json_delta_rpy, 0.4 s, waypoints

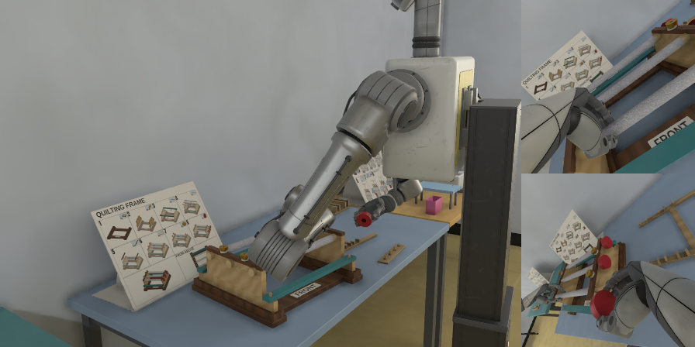R 302 -352 185, -1 98 -21, 88 -9 -46, 40, tips 14 22 134, 26 79 135, 7 78 135, -11 46 60. L 456 19 146, 0 0 -100, -96 28 0, 17, tips 16 -34 133, 25 -68 135, 5 -67 135, -11 -47 60. Base. Camera -211 1291 739, 48 -85 -22, -87 -49 -3

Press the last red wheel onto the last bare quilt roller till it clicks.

{"right": {"position": {"x": 38.6, "y": -5.6, "z": -35.7}, "rotation": {"roll": 9.4, "pitch": 5.4, "yaw": -12.8}, "grip": 0.25, "thumb": {"thumb_x": 3.0, "thumb_y": 40.0, "thumb_z": -14.0}, "index": {"index_x": -3.5, "index_y": -22.4, "index_z": -6.0}, "middle": {"middle_x": -0.6, "middle_y": -18.1, "middle_z": -6.2}, "ring": {"ring_x": 0.0, "ring_y": -0.5, "ring_z": -0.1}}, "left": {"position": {"x": -0.2, "y": 0.1, "z": 0.4}, "rotation": {"roll": 0.0, "pitch": 0.0, "yaw": 0.3}, "grip": 0.02, "thumb": {"thumb_x": -2.0, "thumb_y": -37.0, "thumb_z": -17.9}, "index": {"index_x": -2.4, "index_y": 19.4, "index_z": -7.7}, "middle": {"middle_x": 1.4, "middle_y": 19.3, "middle_z": -9.7}, "ring": {"ring_x": 0.0, "ring_y": -0.1, "ring_z": 0.0}}}
